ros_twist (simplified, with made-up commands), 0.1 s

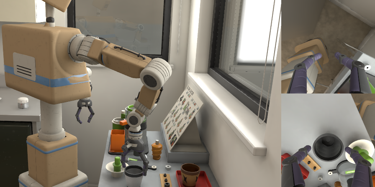R 145 -422 850, 0 0 -100, -12 99 0, 95, tips 0 -56 146, 0 55 146. L 385 239 833, 0 0 -100, 95 -30 0, 35, tips 0 26 146, 0 -26 146. Base. Camera -775 -1276 1525, 72 65 -26, 68 -73 4

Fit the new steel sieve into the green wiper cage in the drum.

right_twist: {linear: {x: -0.001, y: 0.000, z: -0.006}, angular: {x: 0.00, y: 0.00, z: 0.00}}
right_gripper: {position: 0.068}
right_thumb: {thumb_x: 0.000, thumb_y: 0.000, thumb_z: 0.000}
right_index: {index_x: 0.000, index_y: 0.000, index_z: 0.000}
left_twist: {linear: {x: 0.000, y: 0.000, z: 0.000}, angular: {x: 0.00, y: 0.00, z: 0.00}}
left_gripper: {position: 0.035}
left_thumb: {thumb_x: 0.000, thumb_y: 0.000, thumb_z: 0.000}
left_index: {index_x: 0.000, index_y: 0.000, index_z: 0.000}
cmd_vel: {linear: {x: 0.000, y: 0.000}, angular: {z: 0.00}}
